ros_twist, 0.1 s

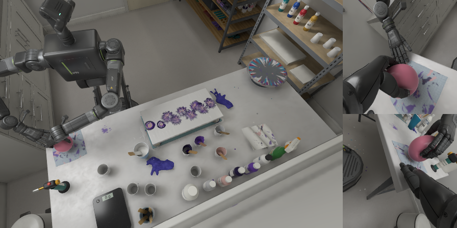R 338 -367 -14, 3 3 -100, 51 86 4, 29, tips 56 104 74, 26 143 97, 5 153 102, -17 145 98, -40 123 85. L 425 -208 75, 0 0 -100, 24 97 0, 72, tips 16 -2 124, 21 -88 126, 4 -89 125, -12 -86 122, -28 -85 109. Base. Camera 890 395 1097, -46 9 -89, 19 98 0

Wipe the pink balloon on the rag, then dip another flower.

right_twist: {linear: {x: 0.000, y: 0.000, z: 0.000}, angular: {x: 0.00, y: 0.00, z: 0.00}}
right_gripper: {position: 0.014}
right_thumb: {thumb_x: 0.000, thumb_y: 0.000, thumb_z: 0.000}
right_index: {index_x: 0.000, index_y: 0.000, index_z: 0.000}
right_middle: {middle_x: 0.000, middle_y: 0.000, middle_z: 0.000}
right_ring: {ring_x: 0.000, ring_y: 0.000, ring_z: 0.000}
right_little: {little_x: 0.000, little_y: 0.000, little_z: 0.000}
left_twist: {linear: {x: -0.001, y: -0.003, z: -0.081}, angular: {x: 0.00, y: 0.00, z: 0.00}}
left_gripper: {position: 0.057}
left_thumb: {thumb_x: 0.000, thumb_y: 0.000, thumb_z: 0.000}
left_index: {index_x: 0.000, index_y: 0.000, index_z: 0.000}
left_middle: {middle_x: 0.000, middle_y: 0.000, middle_z: 0.000}
left_ring: {ring_x: 0.000, ring_y: 0.000, ring_z: 0.000}
left_little: {little_x: 0.000, little_y: 0.000, little_z: 0.000}
cmd_vel: {linear: {x: 0.000, y: 0.000}, angular: {z: 0.00}}
